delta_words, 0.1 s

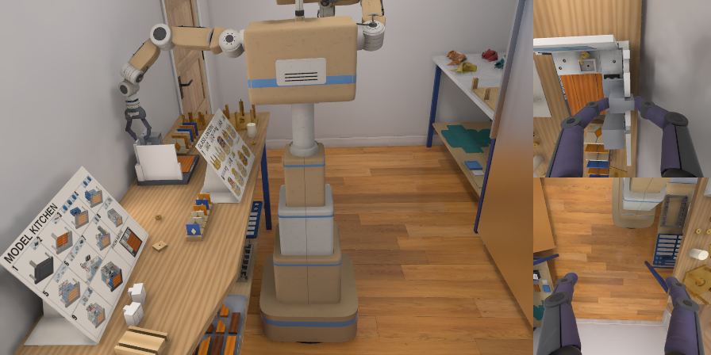R 263 560 2143, 0 100 0, -100 0 8, 126, tips 0 -74 146, 0 74 147. L -628 760 1809, 0 100 -1, -100 1 7, 29, tips 0 23 145, 0 -23 146. Base. Camera 959, -3 49 87, 100 7 0

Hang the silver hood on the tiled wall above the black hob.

R right 0i500500500 L right 1 down 6 tipaway 0 close 15t500484494i500524491 B500500500
